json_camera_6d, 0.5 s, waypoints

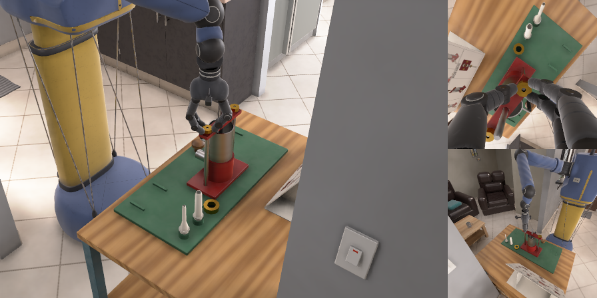R -47 -70 1501, -4 77 63, -100 -7 3, 18, tips 0 -21 176, 15 20 177, -15 19 177. Base. Camera 2030, 5 -78 -63
{"arm": {"position": [-0.047, -0.070, 1.501], "rotation": [-0.065, 0.631, -0.773, -0.997, -0.072, 0.026], "gripper": 0.018, "thumb": [0.000, -0.021, 0.176], "index": [0.015, 0.020, 0.177], "middle": [-0.015, 0.019, 0.177]}, "base": [0.000, 0.000, 0.000]}

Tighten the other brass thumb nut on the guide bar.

{"arm": {"position": [-0.049, -0.068, 1.499], "rotation": [-0.853, 0.301, -0.426, -0.520, -0.558, 0.647], "gripper": 0.003, "thumb": [0.000, 0.003, 0.166], "index": [0.015, 0.003, 0.171], "middle": [-0.015, 0.003, 0.171]}, "base": [0.000, 0.000, 0.000]}
